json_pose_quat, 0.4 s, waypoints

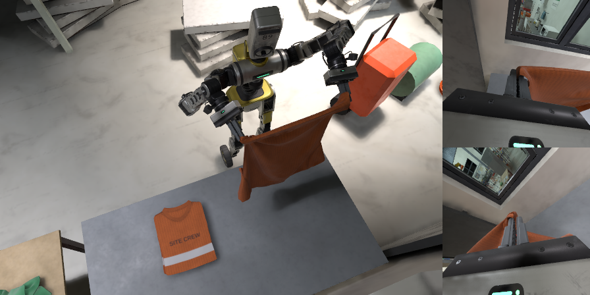R 558 -316 1524, 92 19 -35, -5 -82 -57, 4. L 557 121 1523, 93 -13 -34, -14 -99 0, 3. Base. Camera 1018 -526 2430, -44 13 -89, 35 94 -4
{"right": {"position": [0.558, -0.316, 1.524], "rotation": [0.238, -0.799, 0.185, -0.520], "gripper": 0.004}, "left": {"position": [0.557, 0.121, 1.523], "rotation": [0.041, 0.816, -0.056, 0.574], "gripper": 0.003}, "base": [0.000, 0.000, 0.000]}

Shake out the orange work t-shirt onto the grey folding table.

{"right": {"position": [0.557, -0.317, 1.524], "rotation": [0.238, -0.798, 0.187, -0.520], "gripper": 0.000}, "left": {"rotation": [0.040, 0.816, -0.055, 0.574], "gripper": 0.000}}
